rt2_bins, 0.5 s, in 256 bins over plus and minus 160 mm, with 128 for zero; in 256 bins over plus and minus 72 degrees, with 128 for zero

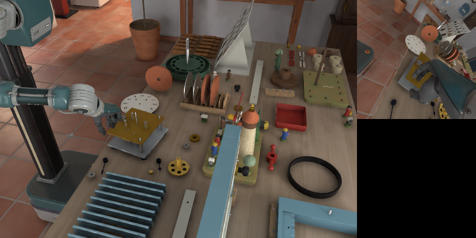R 498 -275 920, 1 -1 -100, 11 99 -1, 29, tips 15 25 124, 24 69 126, 6 69 125, -10 40 66, -21 39 60. Base. Camera 968 -1025 1622, -21 76 -62, 97 25 -2

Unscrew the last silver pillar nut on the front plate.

0 137 200 145 128 129 98 177 128 128 128 128 128 128 128 128 128 128 128 128 128 128 128 128 128 128
